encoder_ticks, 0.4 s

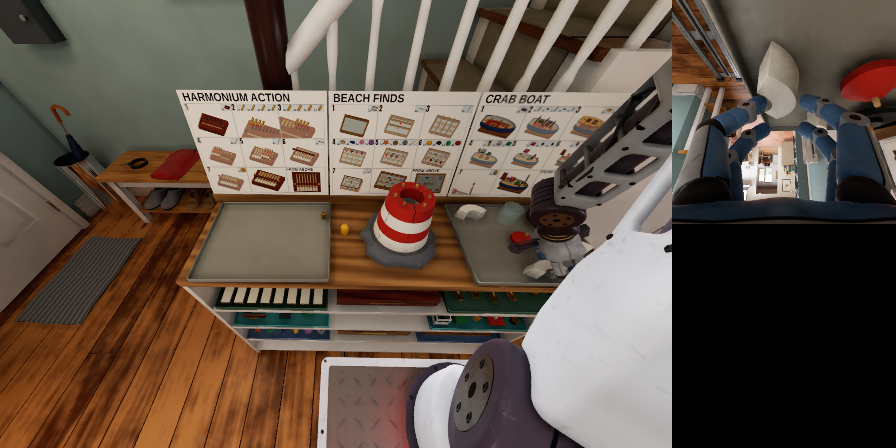R joints 34 31 134 -102 30 63, 609 -366 51, 0 -59 -81, 100 0 0, 35, tips 18 -26 146, 18 25 147, -18 25 147, -18 -25 147. Torso joints 404. Base. Camera 292 191 552, 66 1 -76, 2 -100 0
2434,2402,3567,890,2389,2770,35,18,-26,146,18,25,147,-18,25,147,-18,-25,147,404,0,0,2048

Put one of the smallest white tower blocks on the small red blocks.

2434,2413,3567,868,2391,2794,21,18,-19,146,18,18,147,-18,16,147,-18,-16,147,404,0,0,2048
